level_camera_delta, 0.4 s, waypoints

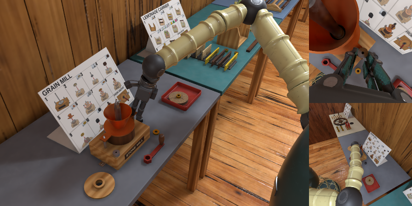R -71 758 881, -30 95 6, 17 0 98, 26. Base. Camera 903, 0 63 77, 100 0 0

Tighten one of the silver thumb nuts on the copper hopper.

R499499513499427500514 B500500501
